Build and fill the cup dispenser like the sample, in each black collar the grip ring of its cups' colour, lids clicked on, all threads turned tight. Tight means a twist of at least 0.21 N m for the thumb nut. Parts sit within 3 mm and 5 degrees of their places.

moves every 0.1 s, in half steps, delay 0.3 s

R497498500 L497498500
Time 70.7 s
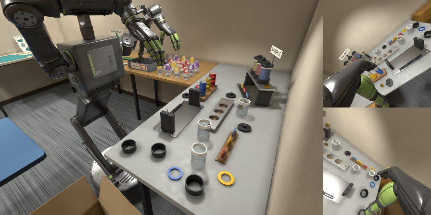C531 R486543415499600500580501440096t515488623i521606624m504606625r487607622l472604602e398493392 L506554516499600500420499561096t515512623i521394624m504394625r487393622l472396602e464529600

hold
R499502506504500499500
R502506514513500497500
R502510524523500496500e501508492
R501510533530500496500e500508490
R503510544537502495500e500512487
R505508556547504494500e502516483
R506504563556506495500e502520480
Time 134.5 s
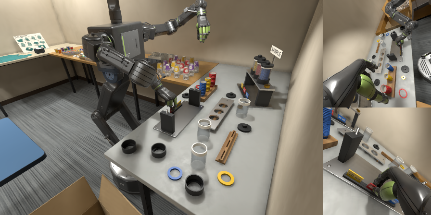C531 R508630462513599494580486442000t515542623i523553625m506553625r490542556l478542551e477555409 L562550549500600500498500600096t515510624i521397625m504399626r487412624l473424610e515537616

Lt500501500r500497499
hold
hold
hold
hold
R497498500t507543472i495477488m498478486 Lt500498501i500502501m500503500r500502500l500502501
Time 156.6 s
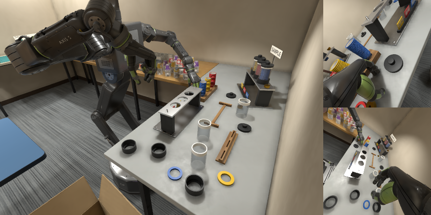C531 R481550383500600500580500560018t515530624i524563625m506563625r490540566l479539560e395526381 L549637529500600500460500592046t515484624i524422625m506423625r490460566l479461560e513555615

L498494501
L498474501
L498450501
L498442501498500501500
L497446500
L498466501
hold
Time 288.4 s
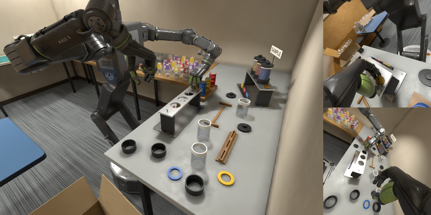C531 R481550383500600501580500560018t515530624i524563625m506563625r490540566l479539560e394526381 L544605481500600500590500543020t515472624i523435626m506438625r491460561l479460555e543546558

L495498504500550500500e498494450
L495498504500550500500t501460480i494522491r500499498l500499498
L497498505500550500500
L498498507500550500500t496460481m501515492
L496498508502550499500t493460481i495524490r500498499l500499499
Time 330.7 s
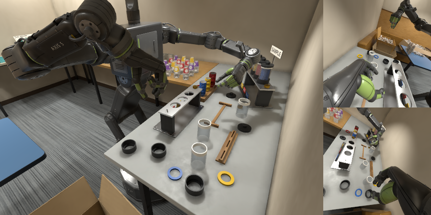C531 R488550356500600501589500546018t515530624i524563625m506563625r490540566l479539560e402526369 L567586443421559516520500598029t515484624i515423625m506457574r490459566l478461560e578549527

hold
hold
hold
hold
hold
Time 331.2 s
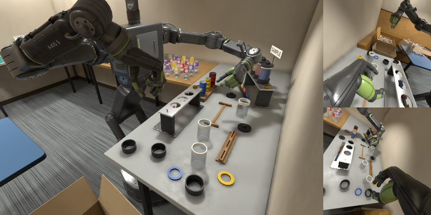C531 R487550357500600500589500546018t515530624i524563625m506563625r490540566l479539560e402526369 L566585443421560516520500598029t515484624i515423625m506457574r490459566l478461560e579549526

hold
hold
L500498503t500502501i500497501m500500503
R501498502 Lt500510502i502488502m499497518
Lt500519501i505479501m499478541
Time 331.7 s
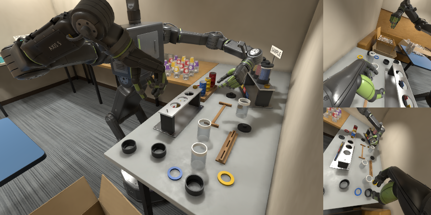C531 R488550356500600501589500546018t515530624i524563625m506563625r490540566l479539560e402526369 L567585443421559516520500598029t515484624i515423625m506457574r490459566l478461560e579549526

Lt500524499i507477498m500455545
Lt500519498i505484497m500446533
Li504493498m501456512
Lm501476502
Lm501490499
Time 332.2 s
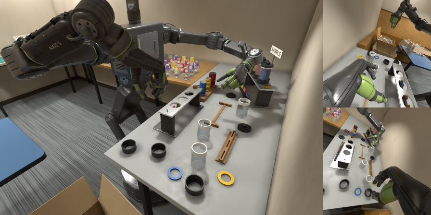C531 R488550356500600501589500546018t515530624i524563625m506563625r490540566l479539560e403526369 L567585442421559516520500598077t515506625i521399626m505428620r490459566l478461560e579550525

hold
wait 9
L501498504t500498501i500501501m500501500
L512504511504496492500t500483502i500512501m500512500
L524510519507490484500i500513501
L533514524509486477500t500487500i500512500m500511500
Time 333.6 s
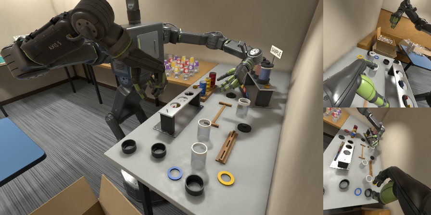C531 R488550356500600501589500546018t515530624i524563625m506563625r490540566l479539560e403526369 L567585442421559516520500598096t515512623i524395624m506394626r490459566l478461560e579549525

L539516528511486473500t500492500i500511500m500511500
L543516530511484470500t500490500i500511500m500512500
L544516528511482470500t500493500i500512500m500512500
L544516528510480471500t500497500i500504500m500506500
L543516530508480472500t500498500i500504500m500505500e498476535
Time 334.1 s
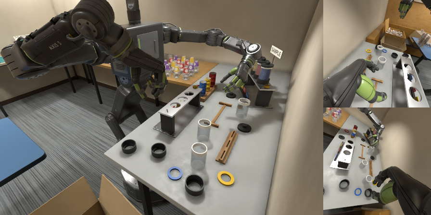C531 R488550356500600501589500546018t515530624i524563625m506563625r490540566l479539560e403526369 L577590448434574513507488599063t515492625i524415626m506413626r490459566l478461560e579545533

L541516531507480471500t500498500m500504500e496474539
L543514530507478471500t500497500
L543514530507478471500t500501500m500501500
L543508530504478471500t501493499i500504499m500504499r500500499l501500499
L543508530503476472500t500498500i500500499m500500499r500501500l501500500
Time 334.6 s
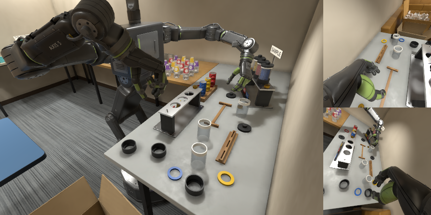C531 R488550356500600501589500546018t515530624i524563625m506563625r490540566l479539560e403526369 L589596455453588509484481597049t515486625i524422626m506422626r490459566l478461560e579539543

L543508530503476472500i500499500
L543506530503476472500m500498500
L540504529501476473500
L540504529498476473500e492488525
L539512528497478474500
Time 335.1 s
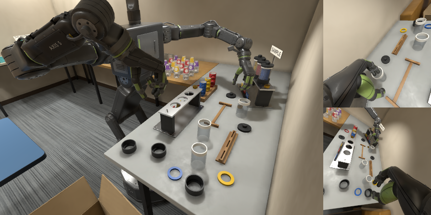C531 R488550356500600501589500546018t515530624i524563625m506563625r490540566l479539560e403526369 L602599463477597505458486590046t515484625i524422625m506422625r490460566l479461560e576535552

L536534525496480477500
L529560520497482481500
L516574513498490488500
L505580506
L503574503
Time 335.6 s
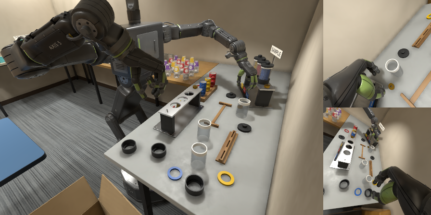C531 R488550356500600500589500546018t515530624i524563625m506563625r490540566l479539560e403526369 L612605468496600500441498580047t515484625i524422625m506422625r490460566l479461560e575535558

L500560503e506518479
L498534501e504508486
L498510501
hold
hold
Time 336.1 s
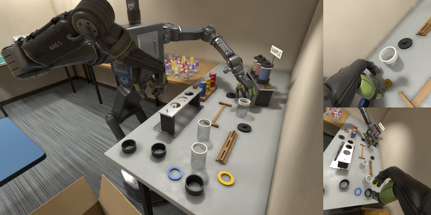C531 R488550356500600501589500546018t515530624i524563625m506563625r490540566l479539560e403526369 L614624469499600500438500579047t515484625i524422625m506422625r490460566l479461560e576543554

hold
L496516498502500499500
L492534496
L492542496
L494540499
L497536500
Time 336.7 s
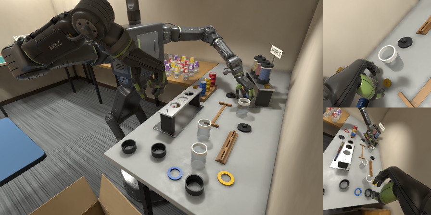C531 R488550357500600500589500546018t515530624i524563625m506563625r490540566l479539560e403526369 L613627469500600500438500579047t515484625i524422625m506422625r490460566l479461560e576545553

L498528501
L500516503
hold
hold
hold
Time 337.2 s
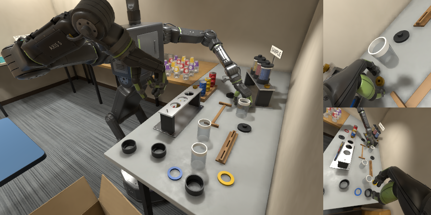C531 R488550356500600501589500546018t515530624i524563625m506563625r490540566l479539560e403526369 L613637468500600500438500579047t515484625i524422625m506422625r490460566l479461560e576550550

Lt500494500i500505500m500504501
L497500503
Lt500494499i500505500m500505500
Lt500494500i500505500m500506500
Lt500495500i500505500m500506500
Li500505500m500505500
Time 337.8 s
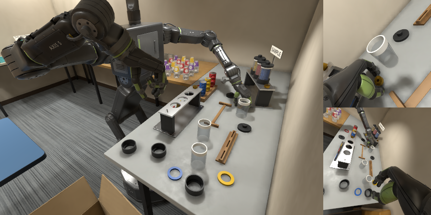C531 R488550356500600501589500546018t515530624i524563625m506563625r490540566l479539560e403526369 L612637468500600500438500579037t515479625i524427625m506426626r490460566l479461560e576550550

Lt500495500i500505500m500506500
Lt500495500i500505500m500506500
Lt500499500i500505500m500506500
Lt500496499i500501500m500502499
Lt501491497i499502499m500503498r500499498l500500498
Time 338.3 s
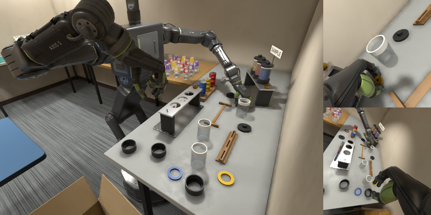C531 R488550356500600501589500546018t515530624i524563625m506563625r490540566l479539560e403526369 L612637468500600500438500579024t515473625i524434626m506434626r490460566l479461560e576550550

Lt501485496i499503498m500504497r500500497l500500497
Li499505498r500500497l501500497
Li499507498m500507497r500500497l501499497
Lm500507498r500500497
Lr500500497l500500498
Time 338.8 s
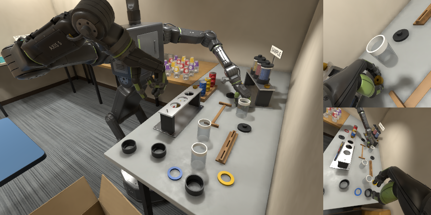C531 R488550356500600501589500546018t515530624i524563625m506563625r490540566l479539560e403526369 L612638468500600500438500579023t515472624i523434625m506434625r490460564l479461557e576550550

Lr500500497l500500498
hold
Li500506499r500499497l500499498
L498484501
L498462501
L498432501r499499499l500499498
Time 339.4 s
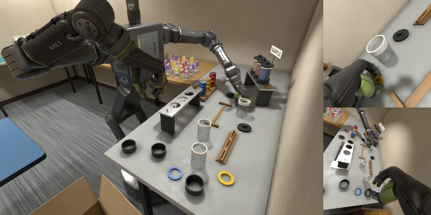C531 R488550356500600501589500546018t515530624i524563625m506563625r490540566l479539560e403526369 L612637468500600500438500579022t515472624i523435625m506434626r490460559l479460554e576550550

L498406501e499452521
L492392499e498448523
L483390496r500499499e497454518
L463404487
L439422473500504500500
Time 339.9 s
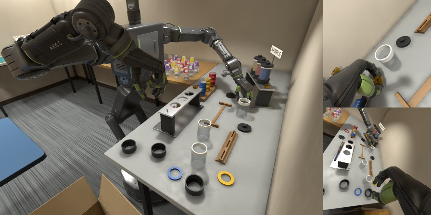C531 R488550356500600501589500546018t515530624i524563625m506563625r490540566l479539560e403526369 L612621468501600500438500579022t515472624i524435625m507434626r490459557l478459551e575540555

L419444466500506500500
L407458460500506500500
L400474458501506502500e510488465
L399484457501508502500
L399490459500508500500
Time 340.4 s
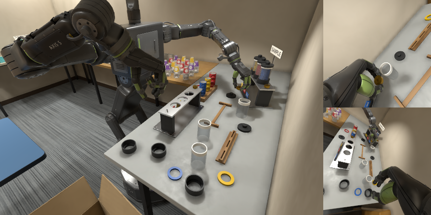C531 R488550356500600500589500546018t515530624i524563625m506563625r490540566l479539560e403525369 L600601463501600500440500580022t515472624i524435625m507434626r490458556l478459551e575535557

L399490459498508501500
L397492458498506501500
L399494457500506500500e513496422
L400494458501508502500
L397492458501508502500
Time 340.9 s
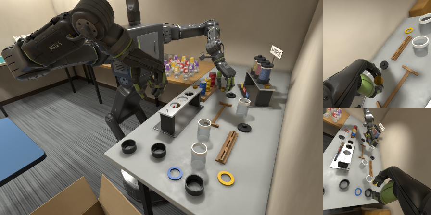C531 R488550356500600501589500546018t515530624i524563625m506563625r490540566l479539560e403526369 L570597450501600500446500584022t515472624i524435625m507434626r490458556l478459551e579534542

L399494459500506500500
L399494459498506501500e488506395
L399494459498508501500e479502393
L399494459500508500500t502488497i498506498r500499499e472504391
L396496459500508500500e462508389
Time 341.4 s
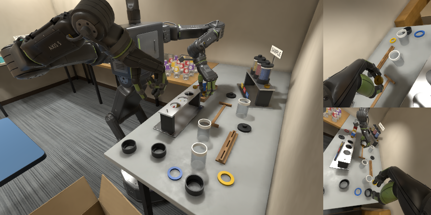C531 R488550356500600501589500546018t515530624i524563625m506563625r490540566l479539560e403525369 L546595439501600501451500587022t515472624i524435625m507434626r490458556l478459551e580534522

L399494459500506500500e453504393
L400492461498506501500e445502400
L400494461498506501500
L418506470500506500500
L448524481500504500500
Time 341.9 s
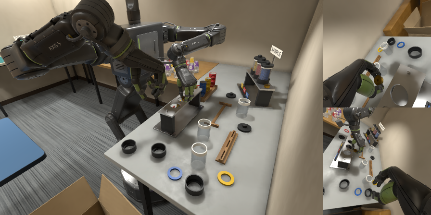C531 R488550356500600501589500546018t515530624i524563625m506563625r490540566l479539560e403526369 L516594426500600501457500590022t516472624i523435625m507435626r490457556l478459551e568535487

L475528492e482540481
Le496538498
L501502504e500526503
Le500520503
L498498501
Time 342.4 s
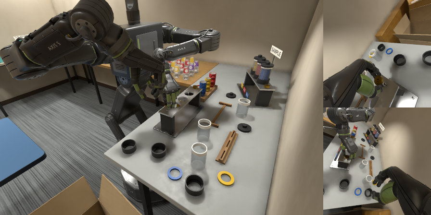C531 R488550356500600501589500546018t515530624i524563625m506563625r490540566l479539560e403525369 L500599419500600501460499592022t516472624i523435625m507435626r490457556l478459551e560543476

hold
hold
hold
Lt500488497
hold
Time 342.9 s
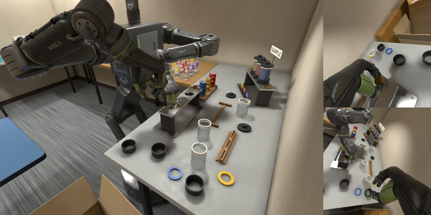C531 R488550356500600501589500546018t515530624i524563625m506563625r490540566l479539560e403525369 L500599419500600500460500592022t516472624i523435625m507435626r490457556l478459551e560545477

hold
hold
hold
L498504507499500498500e493518498
L496508511e496526501
L495510512497500497500e492530499
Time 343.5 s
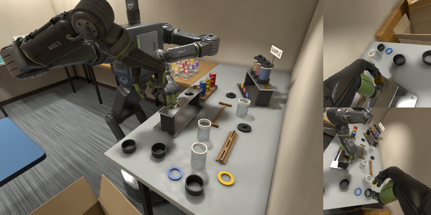C531 R488550356500600501589500546018t515530624i524563625m506563625r490540566l479539560e403525369 L500599419500600500460500592022t515472624i523435625m507435626r490457556l478459551e560545477

L495510509e492528499
L495508507500500497500e494524499
L501506504e494524502
L501504504e495524504
L499502506e499522506
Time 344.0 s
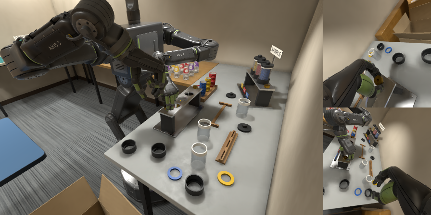C531 R488550356500600501589500546018t515530624i524563625m506563625r490540566l479539560e403525369 L499602421502600499460501592022t515472624i523435625m507435626r490457556l478459551e558552477

L498500504e494522502
L498500501e494520502
L500502503e494520502
L501502504e495520504
hold
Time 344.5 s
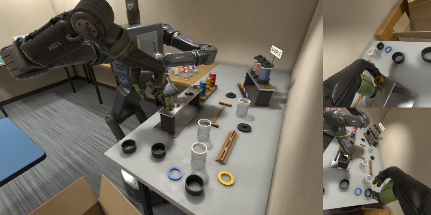C531 R488550356500600501589500546018t515530624i524563625m506563625r490540566l479539560e403525369 L499603421503600500460501592022t515472624i523435625m507434626r490457556l478459551e558558479

hold
hold
L500502503t500483495i499509498m499509496
L500504503t500480494i499510497m499510495
L500506503
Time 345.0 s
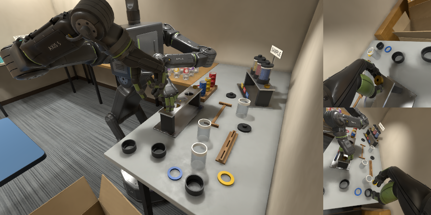C531 R488550356500600501589500546018t515530624i524563625m506563625r490540566l479539560e403525369 L499603421503600500460501592022t516472624i523434625m507434626r490457556l478459551e557561479

L503504503m500510496
L503500503500500503500
L501496502501506504500
L501496502503542503500
L501498502501580502500
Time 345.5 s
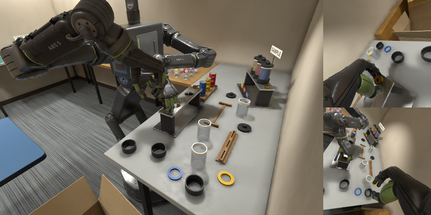C531 R488550356500600501589500546018t515530624i524563625m506563625r490540566l479539560e403525369 L499604421502600499460501592021t515471624i524435625m506435625r490457556l478459551e557562480

L503498503498598501500e553458555
L501496504498602501500
L500496503500594500500
L500496503500586500500
L501496502498580501500
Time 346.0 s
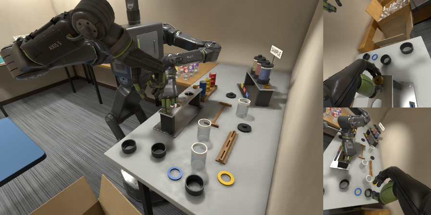C531 R488550356500600501589500546018t515530624i524563625m506563625r490540566l479539560e403526369 L499604421501600501526499596021t515471624i524435625m506435625r490457556l478459551e568553490

L501496502500576503500
L500496503500574503500
L498496501500578500500
L498496501500586500500
L500496503500596500500
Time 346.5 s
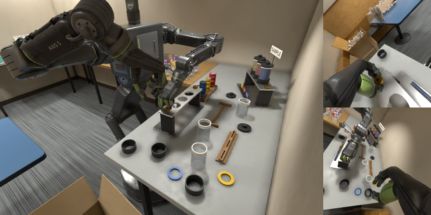C531 R488550356500600501589500546018t515530624i524563625m506563625r490540566l479539560e403526369 L499604421501600501581499559021t515471624i524435625m506435625r490457556l478459551e569547491

L498496504500600500500
L498496504500602500500e437496427
L498496504500604500500
L498496504500604500500
L498496504500604500500
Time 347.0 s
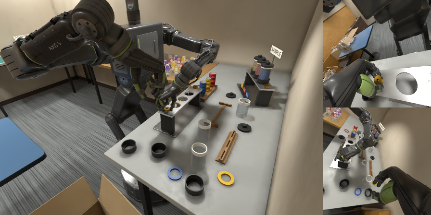C531 R488550356500600501589500546018t515530624i524563625m506563625r490540566l479539560e403526369 L499604421501600500598499479021t515471624i524435625m506435625r490457556l478459551e560552479

L497496505500602500500e424478443
L497496505500572497500
L498496504500532497500
L499496506
hold
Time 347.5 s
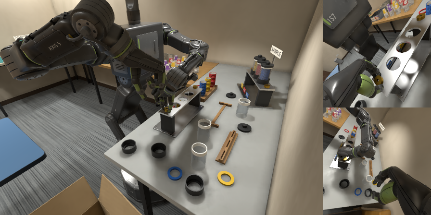C531 R488550356500600501589500546018t515530624i524563625m506563625r490540566l479539560e403526369 L499604421500600500537500407021t515472625i524435625m506436625r490457556l478459551e540548461

Lt500481494m500508497
Lt500491498i499504499m500503499
Lt500501500i500499500m500499500
Lt500502500i500497500m500497500
Lt500504500i500495500m500495500
Lt500507499i500491500m500491500r500501502l500501502
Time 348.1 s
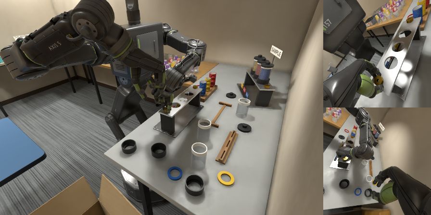C531 R488550356500600501589500546018t515530624i524563625m506563625r490540566l479539560e403526369 L499604421500600500534500406023t515474625i524435625m506435625r490457556l478459551e539548460

Lt500507499i500494500m500493500r500502506l500502505
Lt500504499r500501504
L500498503500498500500t500501500i500499500r500502504
L500498503498468501500t500499500r500501505l501501503
L500498503498424501500e548516533
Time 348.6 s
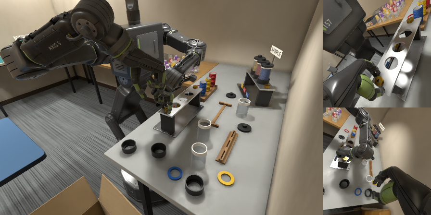C531 R488550356500600501589500546018t515530624i524563625m506563625r490540566l479539560e403526369 L499604421501600500534500406040t515482624i524427625m506426625r490459560l478461555e539548461

L503500503500398500500r500499503l501501502
L503498503500392500500r500500502l500500502e571512558
L500498503498392501500
L500496503498392501500
L500498503498394501500e560498569
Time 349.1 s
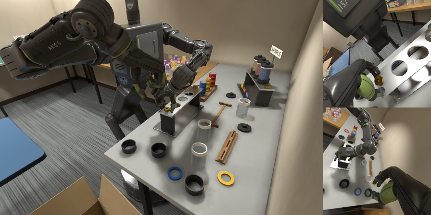C531 R488550356500600501589500546018t515530624i524563625m506563625r490540566l479539560e403525369 L499604421501600500585499448040t515481624i524426625m506426625r490460565l479462558e552551471

L498498501498398501500
L498496501498404501500
L498496504498414501500
L498498504498422501500e516494526
L498498504500424500500e508512516
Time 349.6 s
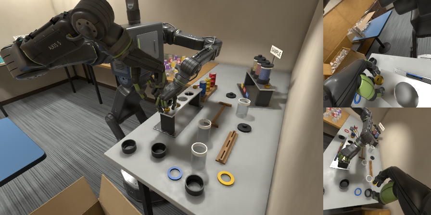C531 R488550356500600501589500546018t515530624i524563625m506563625r490540566l479539560e403525369 L499604421501600500592499540040t515481624i524426625m506426625r490460566l478461559e567549488

L498500504500420500500e498540510
L498500504500412500500e484564500
L501498502500402500500
L500498500500394500500
L498498501499392498500
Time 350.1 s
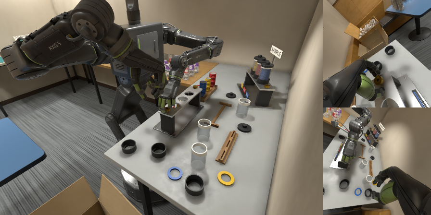C531 R488550356500600501589500546018t515530624i524563625m506563625r490540566l479539560e403525369 L499604421500600501539499592040t515481624i524426625m506426625r490460566l478461559e568555492

L498500501499390498500e433528428
L500500503500394497500
L501498504500408497500e427526441
L498498504502422499500e449478441
L498498504502448499500e473450452
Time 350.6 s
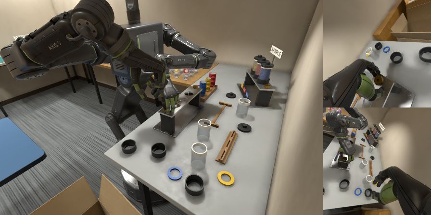C531 R488550356500600501589500546018t515530624i524563625m506563625r490540566l479539560e403525369 L499604421499600499453500588040t515481624i524426625m506426625r490460566l478461559e558564482

hold
hold
hold
hold
L500498503
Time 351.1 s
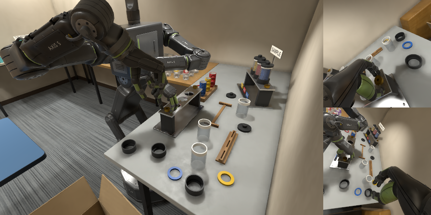C531 R488550356500600501589500546018t515530624i524563625m506563625r490540566l479539560e403525369 L499604421500600500418500557040t515481624i524426625m506426625r490460566l478461559e547561470

hold
hold
L498496501t500497500i500503500m500503500
L498494501t500496500i500504500m500504500
L498496501500498500500t500496500i500504500m500504500
L500498503500506500500t500497500i500504500m500504500
